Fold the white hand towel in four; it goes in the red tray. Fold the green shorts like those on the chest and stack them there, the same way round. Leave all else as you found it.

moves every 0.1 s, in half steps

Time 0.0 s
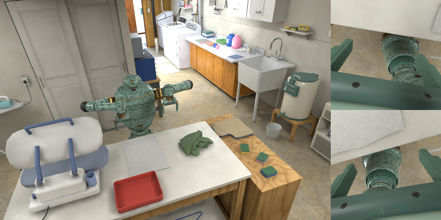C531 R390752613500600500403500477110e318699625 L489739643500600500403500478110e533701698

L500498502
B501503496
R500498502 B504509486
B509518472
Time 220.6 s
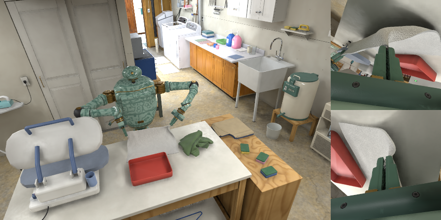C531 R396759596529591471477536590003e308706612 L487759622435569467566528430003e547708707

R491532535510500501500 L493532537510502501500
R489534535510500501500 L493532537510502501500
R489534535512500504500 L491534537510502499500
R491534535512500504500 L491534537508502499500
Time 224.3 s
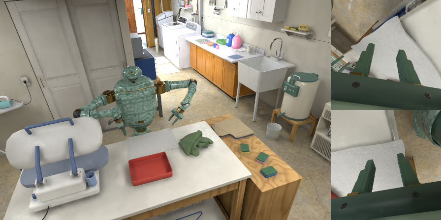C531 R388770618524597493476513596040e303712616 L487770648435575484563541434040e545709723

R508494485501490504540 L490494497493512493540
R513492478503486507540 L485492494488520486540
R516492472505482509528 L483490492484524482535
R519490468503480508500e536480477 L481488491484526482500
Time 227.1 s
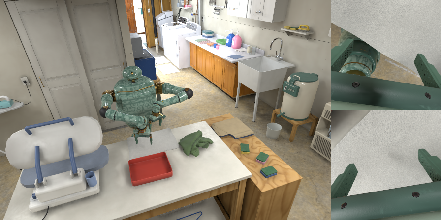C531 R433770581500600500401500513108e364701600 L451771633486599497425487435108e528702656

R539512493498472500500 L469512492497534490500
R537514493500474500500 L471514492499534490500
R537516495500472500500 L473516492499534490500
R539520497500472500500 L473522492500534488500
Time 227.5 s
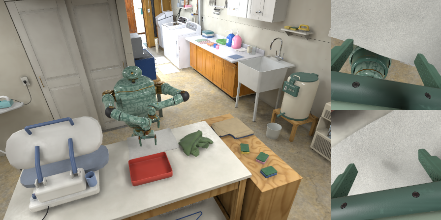C531 R442773580499600500400499492108e374704602 L445774631493600499410493456108e519703647

R538524499498474500500 L471526492500534488500
R536536499498476500500 L469538492501530490500
R534546501500480498500 L469550492501524492500
R524546501500488498500 L480550495501514496500
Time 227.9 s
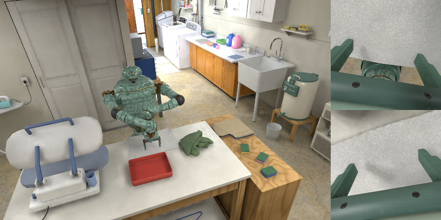C531 R449781580500600501403500476108e383709606 L438783629500600501403500475108e509708639

R512540502 L490540497
R504522503 L496522499
hold
R500500502
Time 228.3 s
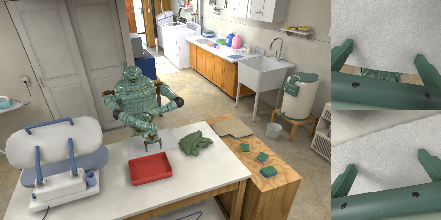C531 R450785580500600500403500475108e386713607 L438788629500600500403500476108e507712638

hold
R500500500
R498504500 L500504500
R498508500 L500508500
R498510500 L500510502
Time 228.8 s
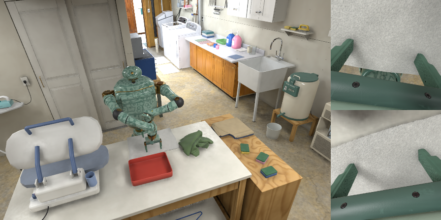C531 R450786580500600500403500475108e385713607 L438788629500600500403500476108e507712639

R496512501 L500510500
L498510500
hold
hold
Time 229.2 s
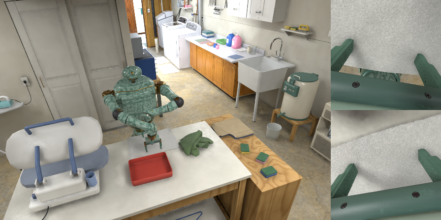C531 R450786580501600499403501475108e385713607 L437788629499600500403499476108e507713639

R496510499500500502490 L500510500500500500490
R496508499500500502490 L500508500500500500490
R496508499502500502490 L500506500500500498493
R496506499
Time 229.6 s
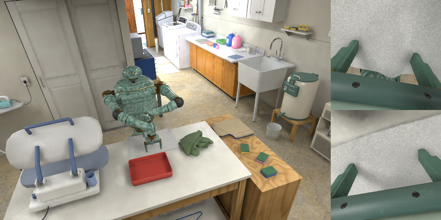C531 R450786580501600500403501475107e385713607 L437788629500600500403500476091e507712638

hold
R496506499500500502494 L500504502
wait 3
L500506500
hold
hold
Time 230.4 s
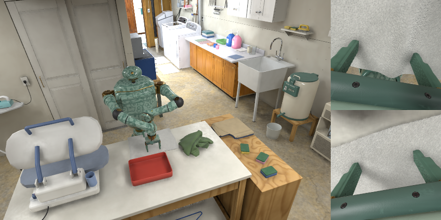C531 R450786580500600500403500475092e385713607 L437788629500600500403500476091e506712638

R498506500500500502490 L500506500500500500490
R498506500500500502490 L500506500500500500490
R498508500500500502490 L500504502500500500490
L502506502500500500492
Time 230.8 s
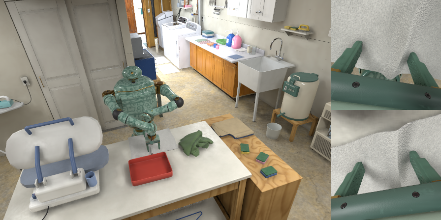C531 R450786580500600500403500475074e385713607 L437788629499600499403499476079e507712638

R496506501 L502506500
hold
hold
hold
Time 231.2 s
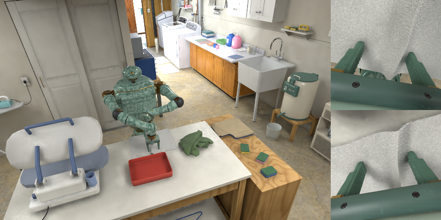C531 R450786580500600499403500475073e385713607 L437788629499600499403499476073e507712638

R498506500500502502490 L502506500500500498490
R498506500502502502490 L502506500500500498490
R498506500502500502490 L500506500500500500490
hold
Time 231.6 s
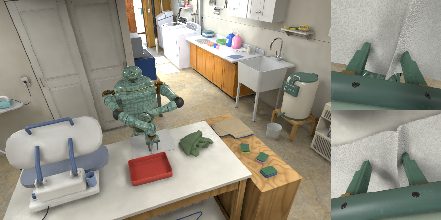C531 R450786580500600500403500475054e385713607 L437788629500600499403499476054e507712638

hold
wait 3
R498508502500500500490 L502504500502500500490
R498508502500500500490 L502504500502500500490
R498506500500500502490 L500506500500500500490
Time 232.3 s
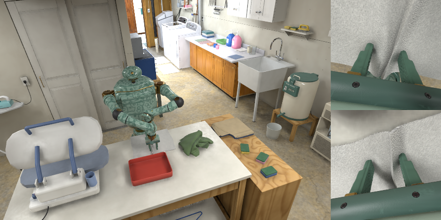C531 R450786580501600500403500475044e385713607 L437788629499600500403499476044e507712639

hold
R498506500500500502497
hold
hold
hold
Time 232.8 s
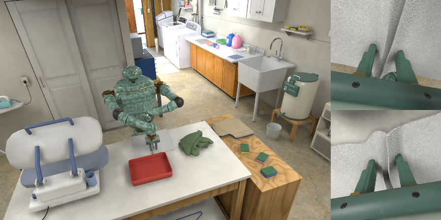C531 R450786580500600500403500475034e385713607 L437788629499600500403499476034e507712638

R498508500500500500490 L500506502500500498490
R498508500500500500490 L500506502500500498490
R496506499500500502490 L500506500502500500490
R496506499500500502490
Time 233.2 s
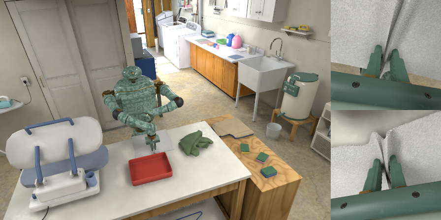C531 R450786580500600499403500475015e385713607 L437788629500600500403500476016e506712638

L502506502
hold
R500500500500500500500 L500500500
hold
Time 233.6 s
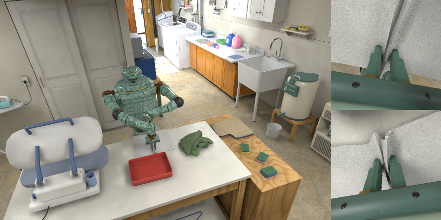C531 R450785580501600499403500475014e385713607 L437788629500600500403500476016e507712638

hold
hold
hold
R498502500500500500493 L500502500500500500492
R498504500500500500493 L500502500500500500492
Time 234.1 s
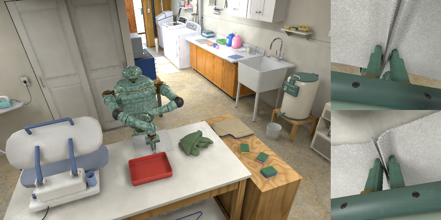C531 R450786580500600499403500475009e385713607 L437788629500600500403500476009e506712638

L500504500
R500506500
L500506500
hold
hold
hold
hold
R500508500 L500504500
R500506500
L500506500
hold
hold
hold
hold
hold
L500504500
R500508500
hold
R500506500 L500506500
hold
hold
hold
hold
hold
hold
L500504500
hold
L500506500
hold
hold
hold
hold
hold
hold
L500504500
hold
L500506500
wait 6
L500504500
hold
L500506500
hold
hold
hold
hold
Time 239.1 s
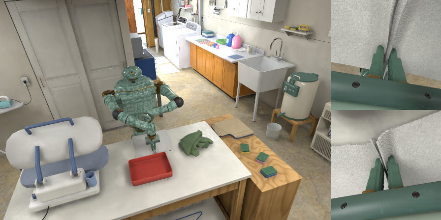C531 R450786580500600499403500475009e385713607 L437788629500600500403500476009e506712638

R500498500 L500496500
R500488500 L500486500
R500472500 L500472500
R500460500 L500460500
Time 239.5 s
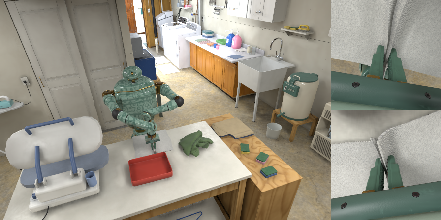C531 R450782580500600499403500475009e385711607 L437784629500600500403500476009e507710638

R500454498500502500500 L502456502
R502456498 L502456500
R504456499502500500500 L504458499
R502456498 L504458499
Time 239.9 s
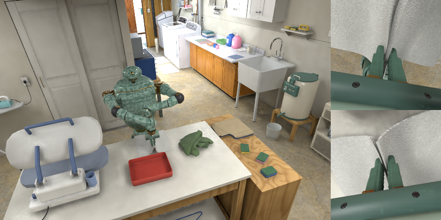C531 R450773579500600500403500475009e384706607 L438775628499600500403499476009e508703639

R502456498 L504456501
R502456498 L504456501500500498500
R504456499 L504458501
R505456497500502498500 L504458499
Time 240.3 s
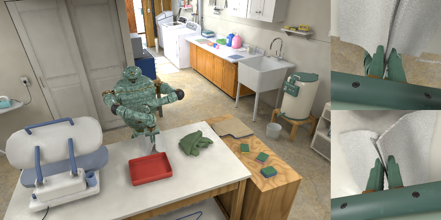C531 R451763579500600500403500475009e385700607 L439766628500600500403500476009e508695640

R507458497501500496500 L504458499e507474509
R507458497501500496500 L506458499e505478509
R508458499501500496500 L508458499500500498500
R510458497501500494500 L510458499
